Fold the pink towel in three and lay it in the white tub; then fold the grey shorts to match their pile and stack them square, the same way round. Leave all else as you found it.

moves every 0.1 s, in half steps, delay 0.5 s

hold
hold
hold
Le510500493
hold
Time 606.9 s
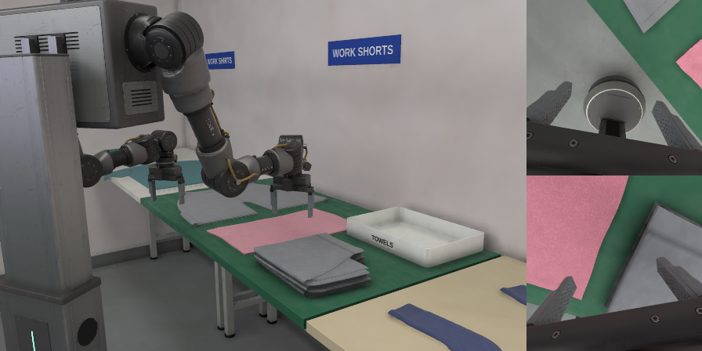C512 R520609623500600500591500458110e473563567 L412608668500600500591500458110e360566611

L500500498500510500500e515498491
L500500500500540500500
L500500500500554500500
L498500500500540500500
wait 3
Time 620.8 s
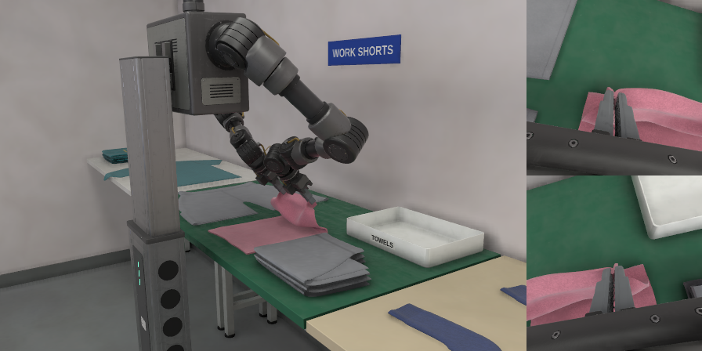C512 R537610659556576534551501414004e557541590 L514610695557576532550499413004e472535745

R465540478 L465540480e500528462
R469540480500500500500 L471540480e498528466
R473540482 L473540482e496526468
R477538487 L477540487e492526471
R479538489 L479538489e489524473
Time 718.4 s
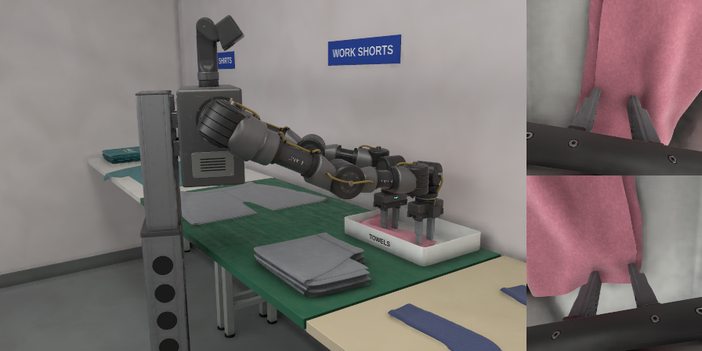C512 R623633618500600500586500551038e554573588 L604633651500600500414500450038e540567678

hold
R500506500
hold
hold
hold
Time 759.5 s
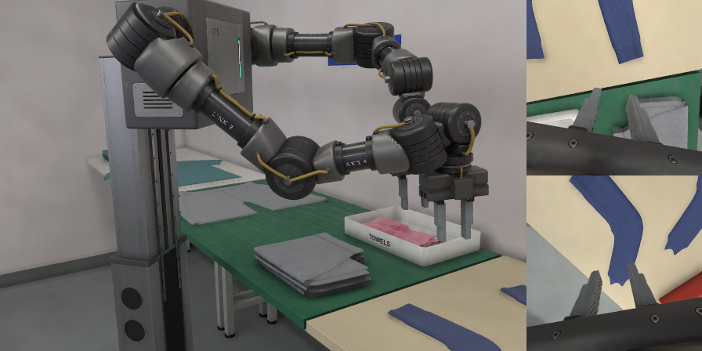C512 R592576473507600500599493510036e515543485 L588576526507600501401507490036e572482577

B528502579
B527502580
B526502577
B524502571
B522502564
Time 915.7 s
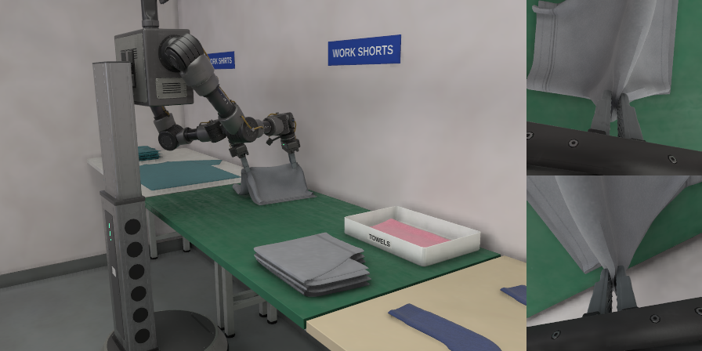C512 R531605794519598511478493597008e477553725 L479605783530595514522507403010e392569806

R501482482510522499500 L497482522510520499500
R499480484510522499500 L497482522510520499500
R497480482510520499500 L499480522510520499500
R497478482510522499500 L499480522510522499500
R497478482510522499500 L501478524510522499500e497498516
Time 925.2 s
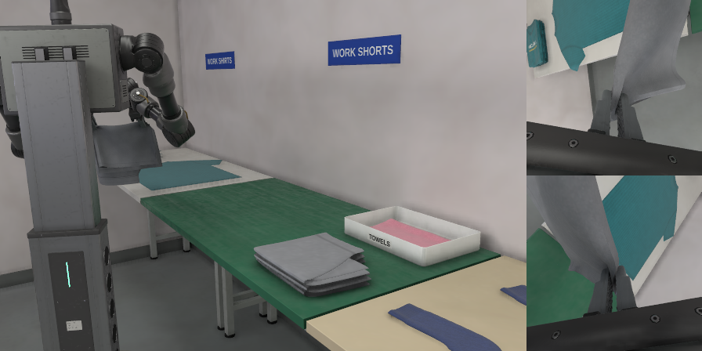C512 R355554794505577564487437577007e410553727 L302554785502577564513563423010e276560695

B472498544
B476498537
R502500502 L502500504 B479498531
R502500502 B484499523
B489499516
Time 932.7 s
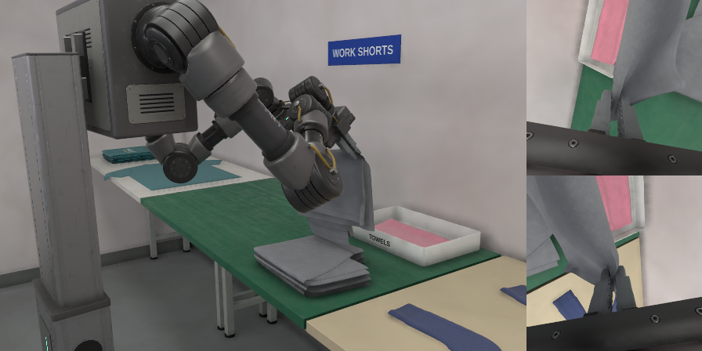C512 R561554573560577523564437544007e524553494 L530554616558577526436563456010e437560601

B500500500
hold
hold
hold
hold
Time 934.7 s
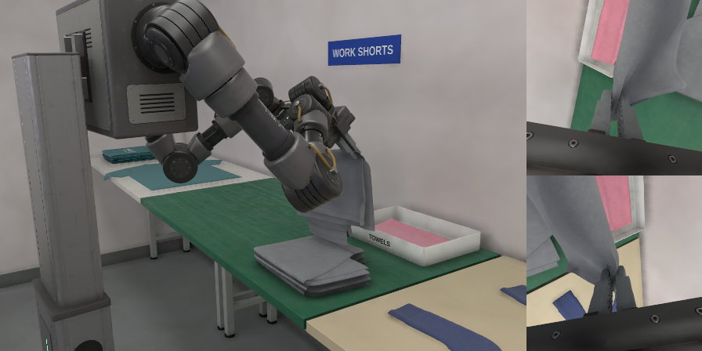C512 R561554573560577523564437544007e524553494 L530554616558577526436563456010e437560602

hold
hold
hold
hold
R508498502 L508498502
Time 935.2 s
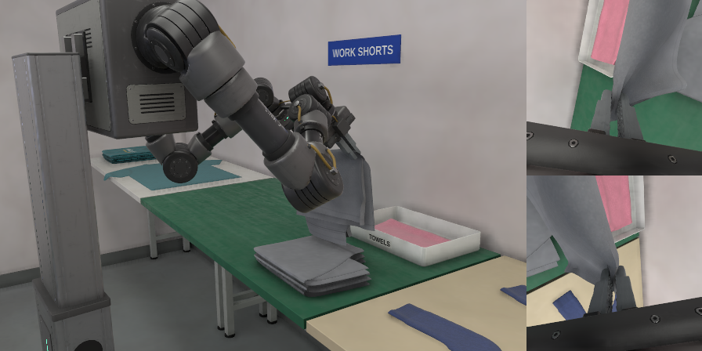C512 R561554573560577523564437544007e524553494 L530554616558577526436563456010e437560602

R518496505 L518496507
R526494509500502502500 L524494509500502500500
R526496509 L525494511498502500500
R525496511 L527496512498502502500
R528496510498502500500 L527496512
R530496510 L529496512500502500500
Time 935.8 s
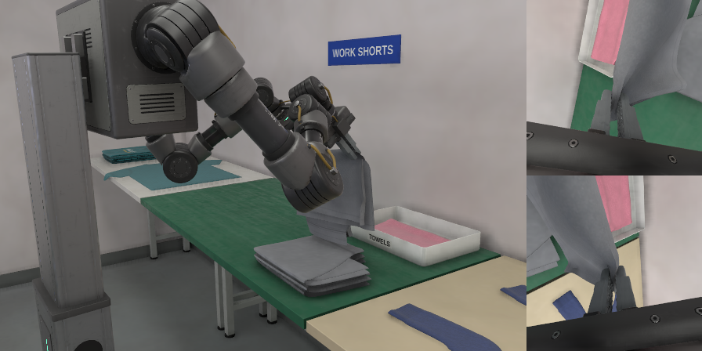C512 R561554573560577523564437544007e524552495 L531554616558577526436563456010e439560602

R530496510500502502500 L529496512500502500500
R530496510500502502500 L529498512
R528496510500504502500 L531496512498502500500
R528498508 L531496514498504500500
R526500507 L529498512498504502500
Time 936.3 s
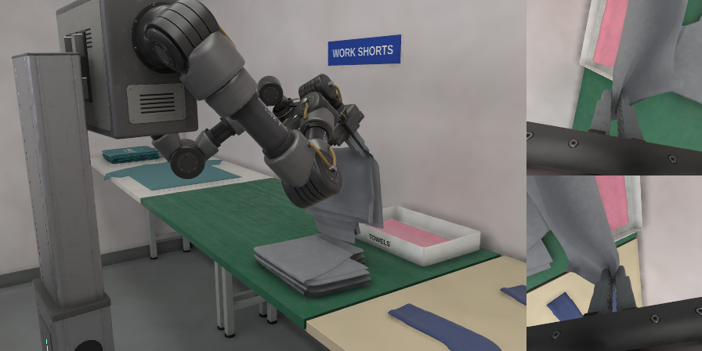C512 R567553575559577522565438544007e524551498 L537553619558578524435562456010e443557601

R526502507498504500500 L527498512498504502500
R526506507 L530502510498504500500
R526520507496506500500 L529510512496506498500
R526532505496506500500 L529522512496506498500
R522538505498506500500 L528532510496508498500
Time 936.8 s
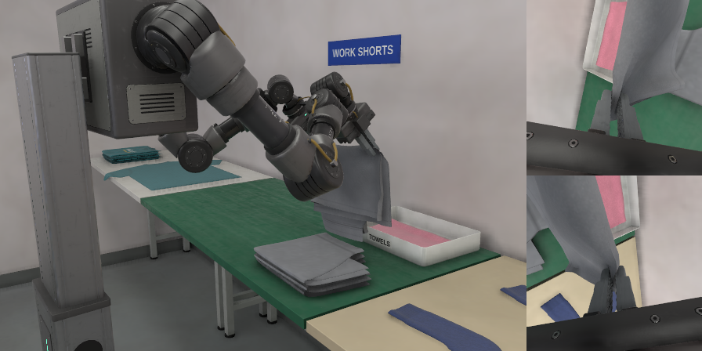C512 R575553578559579520567439543007e525549502 L545553622558579521434561456010e450552601

R516544503498506500500 L526538507496506498500
R506544500 L518540505494506498500
R500542498498504498500 L510542503494506498500
R492542496 L500544500496506496500
R490542493 L492544496498504496500
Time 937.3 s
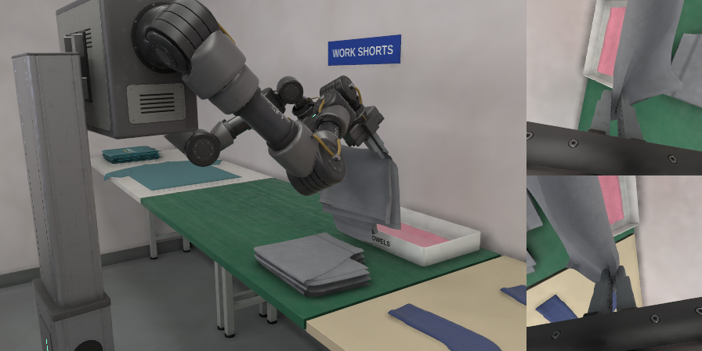C512 R582558580559579515569441542007e527546504 L553556625559579516432559458010e454549600

R488542493500500498500 L488544493498504496500
R486540493500500496500 L486542493496504496500
R483538489 L484542491496504496500
R479536487 L481540489498502496500
R473532482 L477536487498502496500
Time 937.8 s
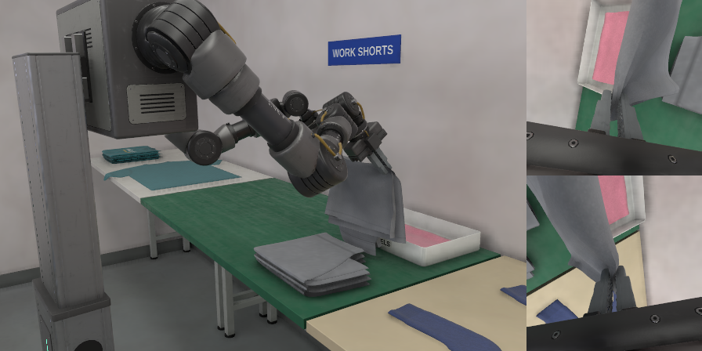C512 R583568580560579512569441541007e527548501 L556566626561578510431559459010e453551598

R469530482502500498500 L471534484
R467526480 L467530482498502498500
R467520480 L465524478498502496500e463526486
R467516480500500498500 L467518478500502496500
R467514480 L465514480
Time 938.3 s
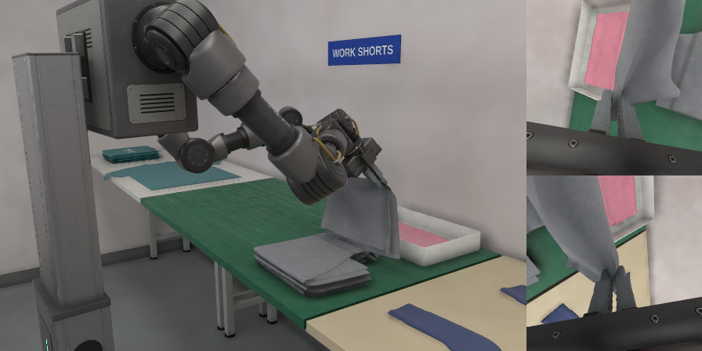C512 R579578577562578512568439541007e526550496 L552577624564577507432561460010e446556595

R465510480502500496500 L465512480502500498500e462522490
R465508478 L463510480500500498500e458522498
R465506478 L463508478500500496500
R465506480502502498500 L463506478
R465506480 L465508478502500498500
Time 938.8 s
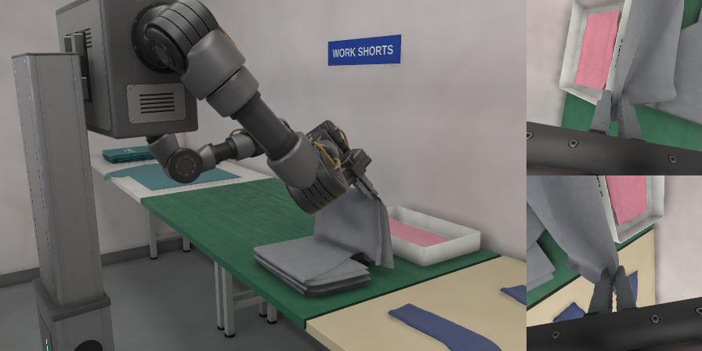C512 R571584573563577513567438540007e526552489 L545583619566575505433562460010e438562592

R469506480 L467506480502500498500
R471508482500500498500 L469508480502500496500
R471508482502500496500 L469508482
R471508484 L471508482502500498500
R473506484502500498500 L473506484502500496500
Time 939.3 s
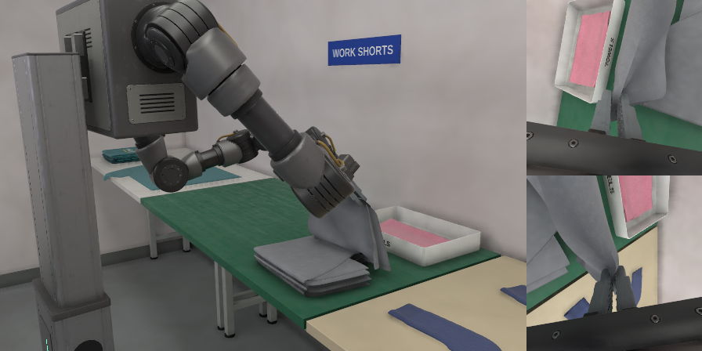C512 R563586568565575514566436539007e529551482 L536585614568574506434564460010e428567590

R475506487500500498500 L473508482
R477506485500500498500 L475506487
R479506487502500498500 L477506485502502498500
R479506487502500498500 L479506487
R481506489 L479506489502500498500
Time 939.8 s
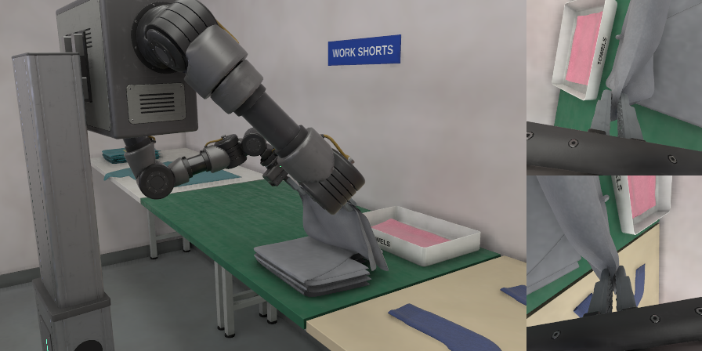C512 R556587564566573515564434538007e533548479 L529587610569572507435566461010e419570588

R483504489 L483504489
R488502491 L488502493500500498500
hold
hold
hold
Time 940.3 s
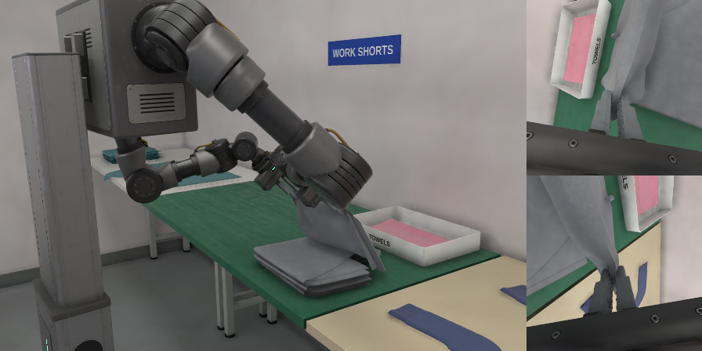C512 R550589560568572516563432538007e536545477 L523589606570571508436567463010e411572588

hold
R498500500500502498500
hold
R496500500 L496500498
R492502496502500498500 L490504495502500498500e484504497
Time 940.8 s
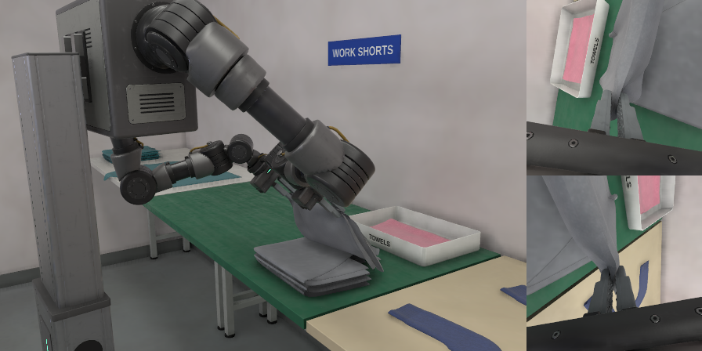C512 R549590559568572516563432538007e536544477 L521590605571570508437568463010e409573588

R484506493e516482507 L484508491
R481508489502500496500e518478509 L481510489502498496500
R479510489502500496500e515480511 L479510489502498494500
R479512487502500496500 L477512489
R477514487502500496500 L475514487502500494500
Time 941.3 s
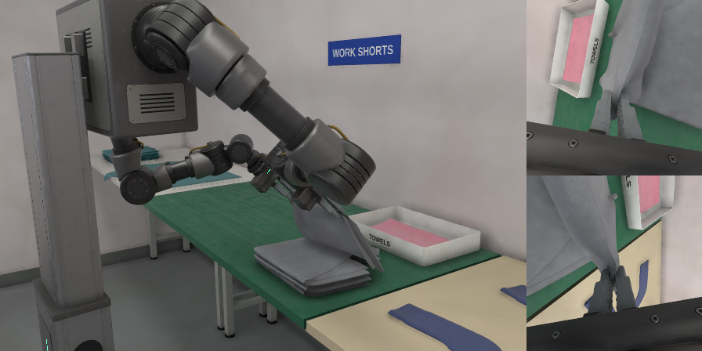C512 R548590559568571516563431537007e537543478 L521590605571570508437568463010e408573588

R475516485502502496500 L475516485502500496500
R475518485504502494500 L475518485504500494500
R475520485504502494500 L475518485504500494500
R475520487504500494500 L475520487504500494500
R475522487502500494500 L475522487502500494500
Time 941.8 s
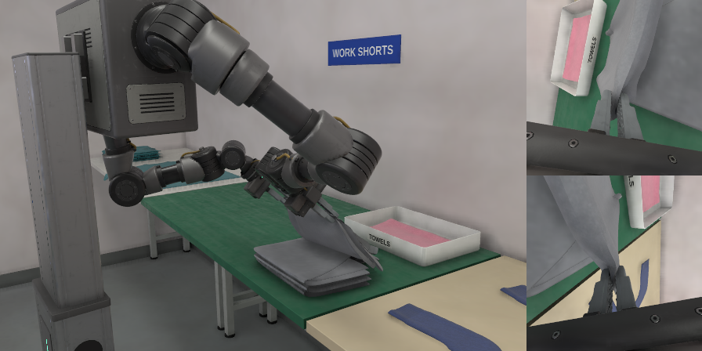C512 R544592557570569517560429536007e540539480 L516592603573568510439571464010e402574589

R475524485502500494500 L475524487502500494500
R477526485502500494500 L475526485504500494500
R477528485502500494500 L477528487504500494500
R477528487504500494500 L477528485504500494500
R477528487 L477528487504500494500
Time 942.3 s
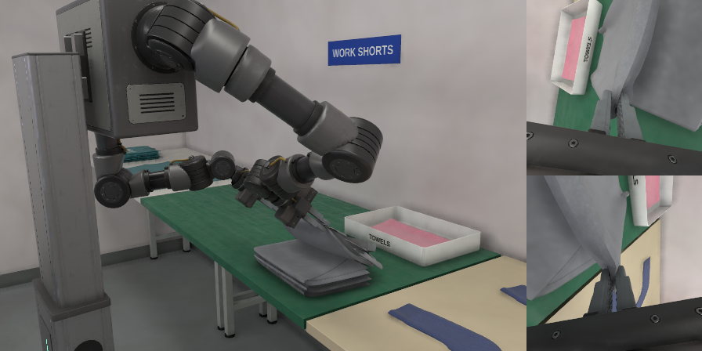C512 R537598553574564519557425533007e543534487 L510598599576563511443575466010e391574588

R479528489504500496500 L479530487502500494500
R481530489502502496500 L481530489502500494500
R482530491502502496500 L483528489
R484528491502502496500 L484528491502500496500
R486526491 L486528493
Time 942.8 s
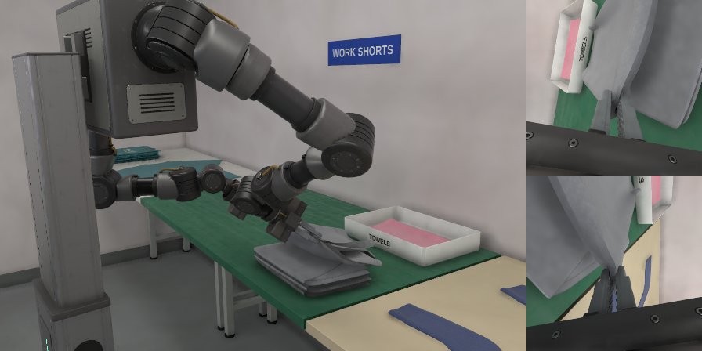C512 R532605550577560522553421531007e542534494 L505605595579559513447578469010e383574585

R488526491502500498500 L486528493502500498500
R488526493500500498500 L488524493502500498500
R490522493500500498500 L490522493
R492520496500500498500 L492520496500500498500
R494514498 L494514496
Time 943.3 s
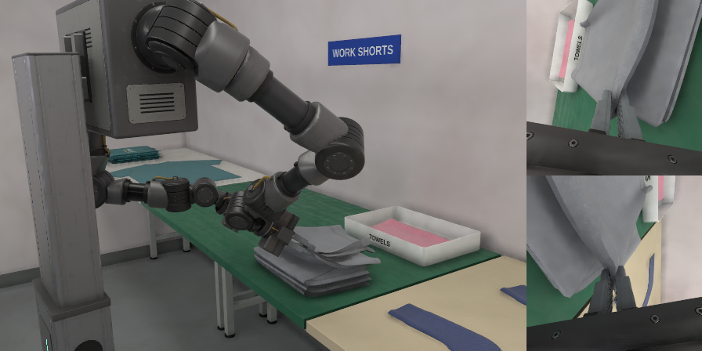C512 R528612547579557522550419529007e538537500 L501612593581556514449581470010e379574583

R496508498 L496508498
hold
hold
hold
R498500500 L496500498502498500500
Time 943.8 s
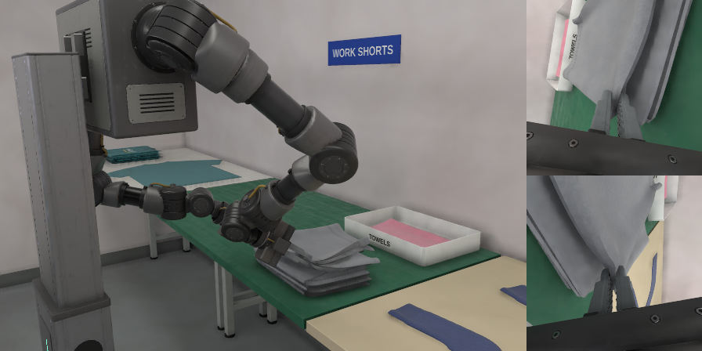C512 R526617546580556522549418529007e535539502 L499617592582555515451582470010e377574582

R494502498502498498500 L494500496
R492502496e498504500 L490502493500498498500
R492502496 L490502493500498498500
R492504494500498500500 L488506493
R492506494 L488506491502498498500
R492506494502496498500e496504502 L486506493
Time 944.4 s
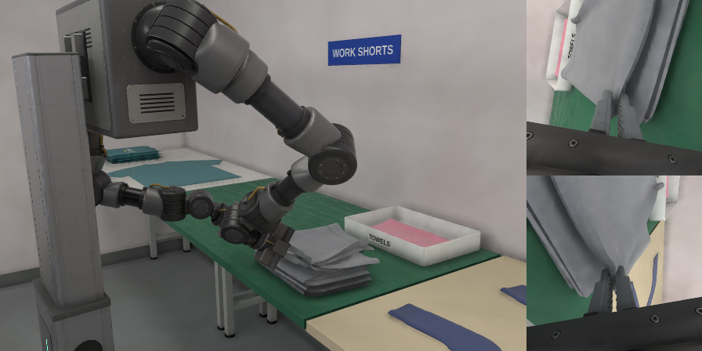C512 R526617546580556522549418529007e535539502 L498617592582555515451582471010e377573582

R490506495 L486506493502498498500
R490506495 L488506493
R492506496500498498500 L488508493500496498500
R492508496 L490506493
R492506496e494506500 L488508493500498498500
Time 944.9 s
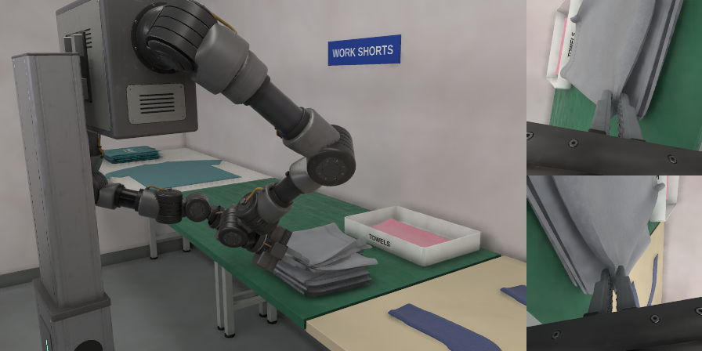C512 R524618545580555524548417529007e534540502 L496618590582554517452583470010e375573580

R494506498502498500500e494508496 L490506493
R496504498 L492506496
L496502498500498500500
hold
hold
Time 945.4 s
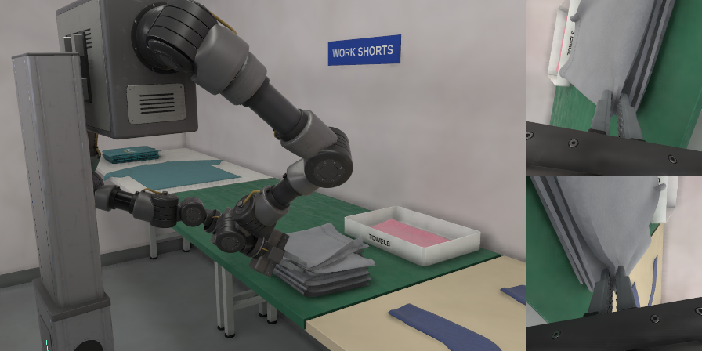C512 R522620544580553527546416530007e532542503 L493620589583552519454584470010e372573577

R498500498500500500508 L498498500500500500515
R496498498500500500516 L496498498500500500513
R494496498 L494496498
R494492498500500500517 L492494496500500500519
R490492493 L490492493
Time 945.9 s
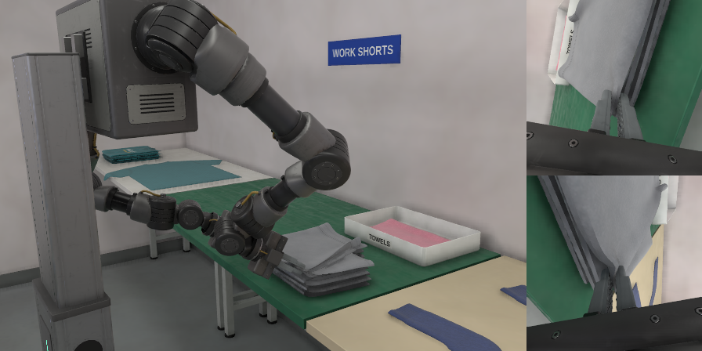C512 R522621543580553528546416529007e532542503 L492621588583552520455584470010e372573576

R486492491500500500509 L486492491500500500519
R479492487 L479492487
R471492482500500498504 L471490482500500500504
R463490478e487518489 L465490478
R461486478e485522483 L463486478
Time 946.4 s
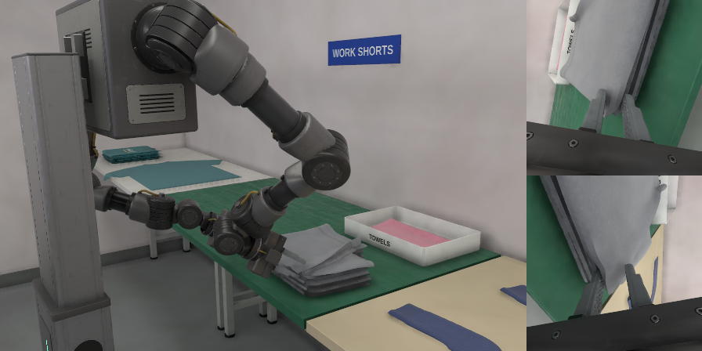C512 R521620543580553528546416530033e532543502 L491620587583552520455584470023e370572575

R467476480e493512486 L465476480
R471466484e503486524 L473466484
R489464487500498504500e518466535 L484466495500500504500
R504468492499494510505e534460510 L495474510495500512505
R520472493499492516500e546462472 L505478522493498520500
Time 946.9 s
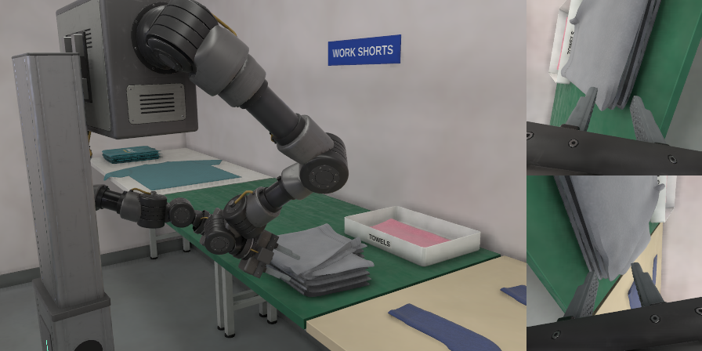C512 R514618539580553528545416530046e530546501 L485618584583552520455584470046e364570573

R526470493501492520504e553458455 L511476527493498524504
R530466496501490522500e557452449 L513474527493498526500
R528464500501488522500e555450445 L512472531491498526500
R528464506499490522500e548456431 L514472535491498526500
R528464510497494520504e535472412 L520470537493498520504
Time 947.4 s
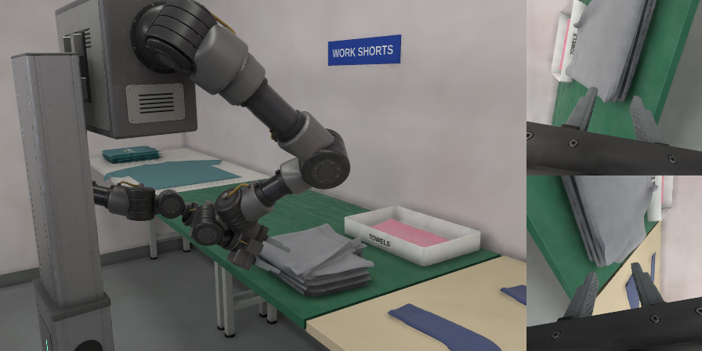C512 R510610536577556530548418531048e535540502 L480611583580556519451581468048e361569571

R529464514493498520500e520490393 L526468537495498518500
R531466514493500518505e499512382 L528466538495496516500
R533466518493500518500e475536376 L532466536495496514500
R533466520493500516507e442564383 L532468538495498512503
R537466522493500514500e417586405 L534472538495498512500
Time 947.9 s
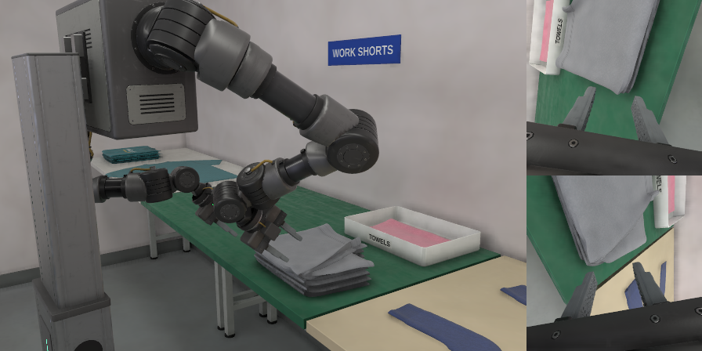C512 R517603535565568535558426535050e545531491 L483606589568571516437568463050e369572573

R539468522493502514500e403592443 L536470540495498514500
R541472522493502514500 L536472540497498514500e579492590
R539476522495502512503 L536472538497498512503
R537482520495502510500 L536476532497498510500
R533484518493502510500 L535478526497498510500
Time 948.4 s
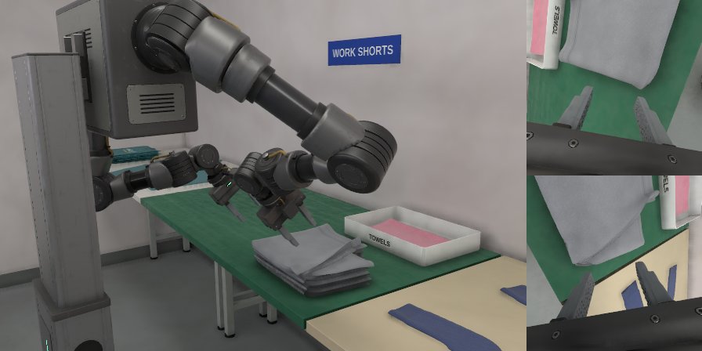C512 R525594539552580530569440540057e537541457 L490597599558581514430558458057e389575582

R521490513496502508500 L525484517498500508500
hold
R500500502 L502498504
hold
R498500500500500500500
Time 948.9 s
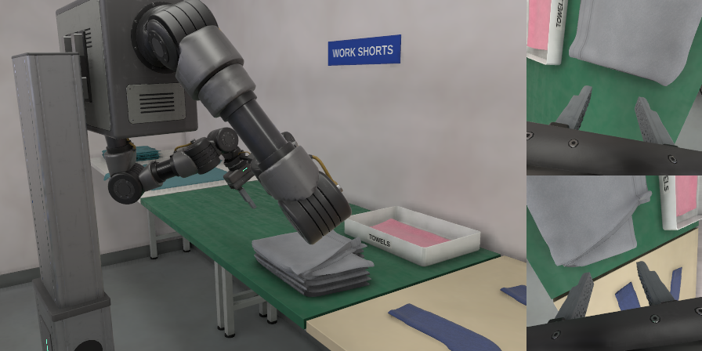C512 R534588544543587526576450542060e519558459 L499590607549586513425549456060e406572597

R500500500
hold
hold
B499500500
B491500500
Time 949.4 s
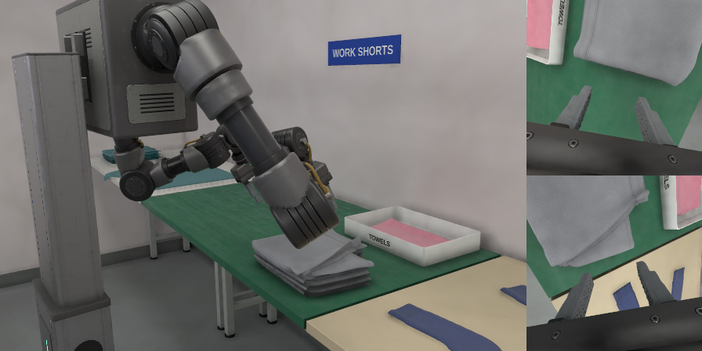C512 R536587545541588524577453542060e518559461 L501589609547587512424547455060e409572597

B477500500
B461500500
B450500500
B442500499
B439500499
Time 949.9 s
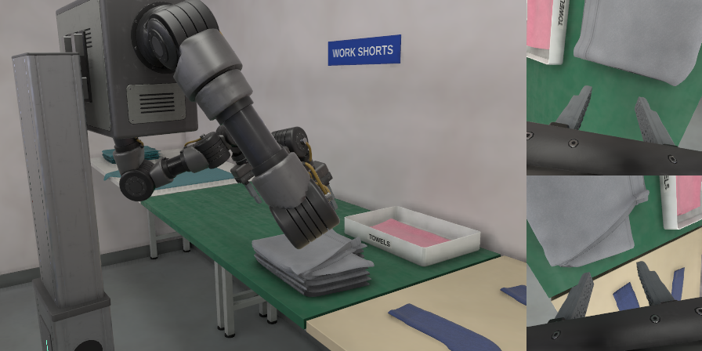C512 R536587545541588524577453542060e516559460 L501589609547587512424547455060e408572596

B443500499
B449500500
B460500500
B474500500
hold
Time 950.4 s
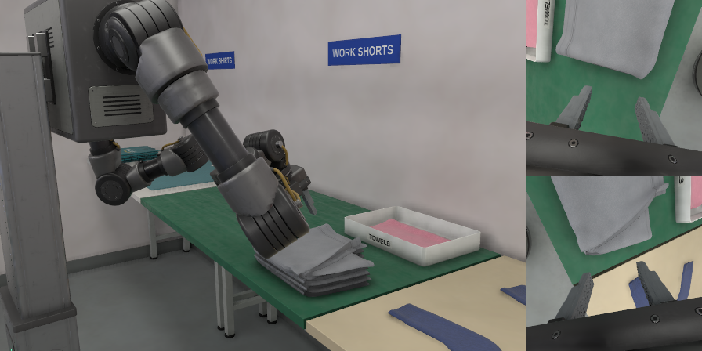C512 R516587531541588524577453542060e495559445 L482589595547587512424547456060e386572582

hold
hold
hold
hold
hold
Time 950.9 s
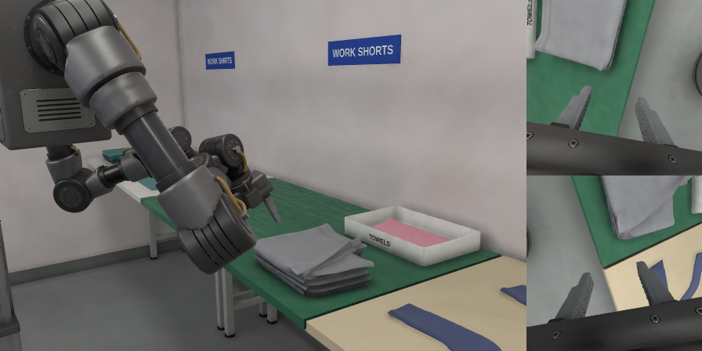C512 R499586519541588524577452542060e480559435 L464588582547587512424548456060e372572571

hold
hold
hold
hold
hold
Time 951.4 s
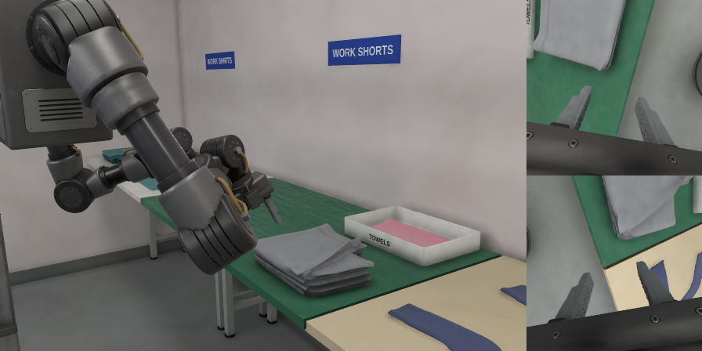C512 R500587519541588524578453542060e481559435 L465589583547587512424547456060e372572571

hold
hold
hold
hold
hold
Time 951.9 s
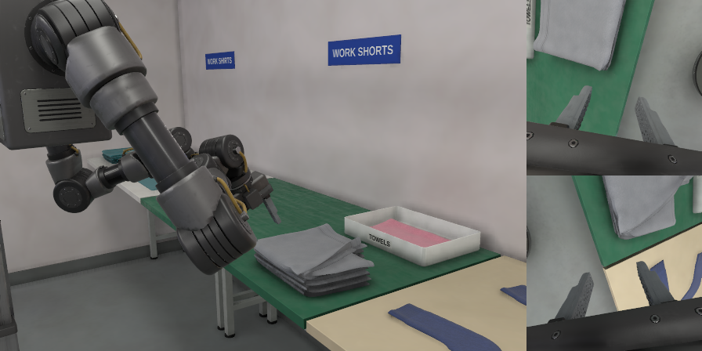C512 R500587519541588524578453542060e481559435 L465589583547587512424547456060e372572572

hold
hold
hold
hold
hold
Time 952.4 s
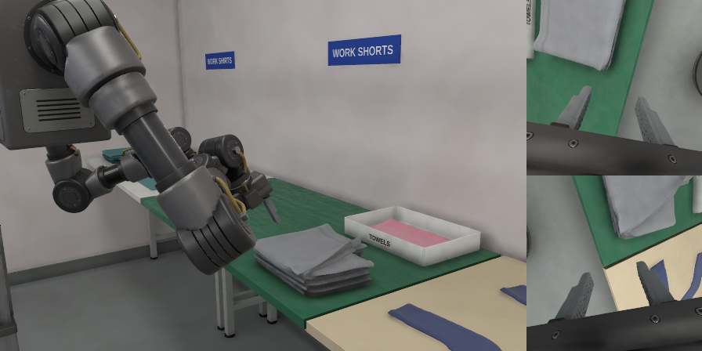C512 R500587519541588524578453542060e481559435 L465589583547587512424547456060e372572572

hold
hold
hold
hold
hold
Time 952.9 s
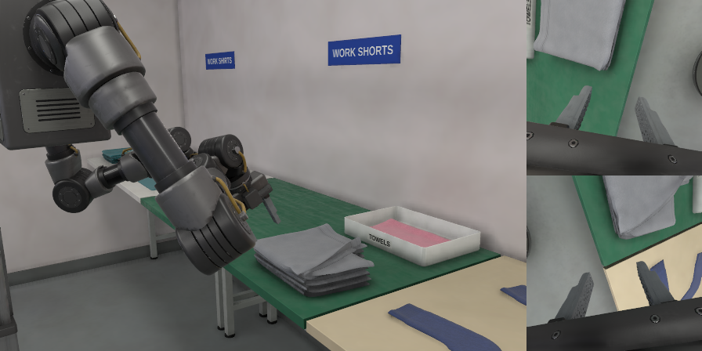C512 R500587519541588524578453542060e481559435 L465589583547587512424547456060e372572572

done
